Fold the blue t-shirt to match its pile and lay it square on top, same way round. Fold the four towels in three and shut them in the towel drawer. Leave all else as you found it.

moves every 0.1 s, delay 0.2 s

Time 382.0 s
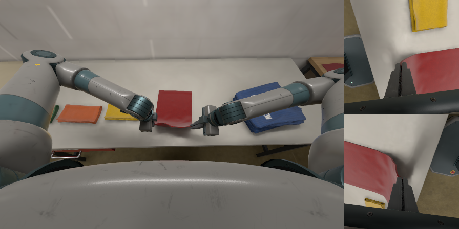C562 R528656311462591516500517402003e634573313 L473658314500598517500483598003e395573328 E500562

R499512488 L500511489
R499510490 L499509491
R500508491 L499508492
R500507493 L499506494
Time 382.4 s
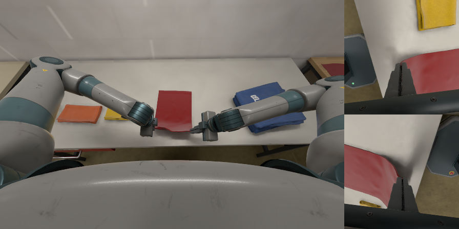C562 R528661306462591516500517402003e634579311 L473663311500598517500483598003e396578327 E500562

R500505494 L499505495
R499504496 L500503496
R499502497 L500502497
hold
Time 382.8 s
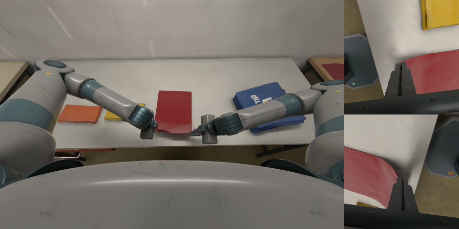C562 R528664304462591516500517402003e634582310 L473665309500598517500483598003e396581326 E500562

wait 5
L500500499
hold
hold
hold
hold
